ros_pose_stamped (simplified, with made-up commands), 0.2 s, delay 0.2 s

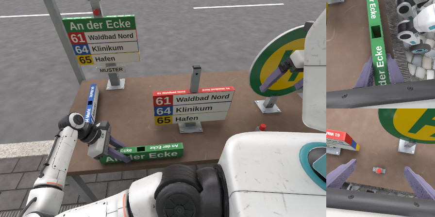R 467 -134 266, 34 10 -94, 19 -98 -3, 128. L 297 441 25, 8 -55 -83, -99 -15 0, 29. Base. Camera -77 256 664, 72 6 -69, 7 -100 -2
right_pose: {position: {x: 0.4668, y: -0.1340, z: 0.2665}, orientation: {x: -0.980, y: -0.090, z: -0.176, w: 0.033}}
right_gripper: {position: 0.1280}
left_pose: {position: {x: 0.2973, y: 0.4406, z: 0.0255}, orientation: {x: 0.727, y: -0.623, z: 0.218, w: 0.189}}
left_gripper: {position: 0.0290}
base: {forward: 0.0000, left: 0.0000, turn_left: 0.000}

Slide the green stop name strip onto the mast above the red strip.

right_pose: {position: {x: 0.4667, y: -0.1344, z: 0.2664}, orientation: {x: -0.980, y: -0.090, z: -0.176, w: 0.033}}
left_pose: {position: {x: 0.3055, y: 0.4292, z: 0.0893}, orientation: {x: 0.727, y: -0.623, z: 0.219, w: 0.190}}
left_gripper: {position: 0.0011}
base: {forward: -0.0002, left: 0.0000, turn_left: 0.000}
